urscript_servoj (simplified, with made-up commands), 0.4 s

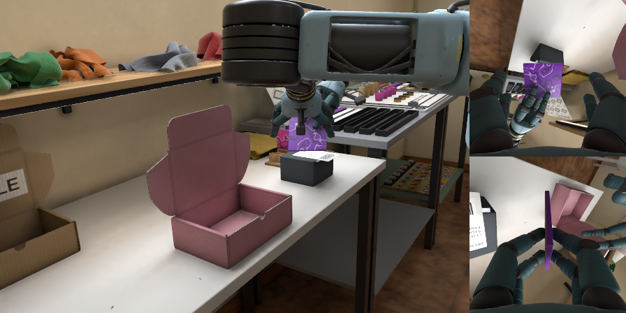R joints 96 61 -105 106 123 -42 -76, 503 -116 189, 19 71 -68, -31 70 64, 1, tips 19 -9 131, 19 9 131, -19 8 131, -19 -10 131. L joints 98 45 -103 120 77 -38 -71, 468 -9 206, 33 -62 -71, 88 47 0, 112, tips 18 64 131, 19 -65 131, -19 -65 131, -19 64 131. Torso joints 696. Base. Camera 10 807 428, 60 -74 -30, -79 -62 -5
right: servoj([1.6699, 1.0619, -1.8247, 1.8533, 2.1456, -0.7373, -1.3247])
right: rq_move(252)
right: set_thumb([0.019, -0.009, 0.131])
right: set_index([0.019, 0.009, 0.131])
right: set_middle([-0.019, 0.008, 0.131])
right: set_ring([-0.019, -0.010, 0.131])
left: servoj([1.7102, 0.7847, -1.7893, 2.0891, 1.3514, -0.6600, -1.2308])
left: rq_move(0)
left: set_thumb([0.018, 0.064, 0.131])
left: set_index([0.019, -0.065, 0.131])
left: set_middle([-0.019, -0.065, 0.131])
left: set_ring([-0.019, 0.064, 0.131])
set_torso([0.696])
set_base([0.000, 0.000, 0.0000])

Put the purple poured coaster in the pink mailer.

right: servoj([1.5796, 0.9729, -1.7808, 1.8022, 2.3004, -0.6865, -1.4511])
right: rq_move(255)
right: set_thumb([0.019, 0.004, 0.125])
right: set_index([0.019, -0.012, 0.120])
right: set_middle([-0.019, -0.011, 0.121])
right: set_ring([-0.019, 0.009, 0.121])
left: servoj([1.7116, 0.7860, -1.7888, 2.0926, 1.3500, -0.6611, -1.2279])
left: set_index([0.019, -0.064, 0.131])
left: set_ring([-0.019, 0.065, 0.131])
set_base([0.000, 0.000, -0.0003])
